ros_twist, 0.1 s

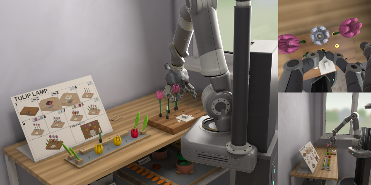R 371 -313 928, 18 -24 -95, -60 -79 8, 1, tips 0 -14 175, 30 94 176, 0 11 177, -30 95 176. Base. Camera -342 1381 1608, 45 -83 -33, -89 -46 -6

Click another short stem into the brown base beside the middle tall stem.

twist: {linear: {x: -0.002, y: 0.001, z: -0.031}, angular: {x: 0.00, y: -0.03, z: 0.01}}
gripper: {position: 0.000}
thumb: {thumb_x: 0.000, thumb_y: 0.000, thumb_z: 0.000}
index: {index_x: 0.000, index_y: 0.000, index_z: 0.000}
middle: {middle_x: 0.000, middle_y: 0.000, middle_z: 0.000}
ring: {ring_x: 0.000, ring_y: 0.000, ring_z: 0.000}
cmd_vel: {linear: {x: 0.000, y: 0.000}, angular: {z: 0.00}}
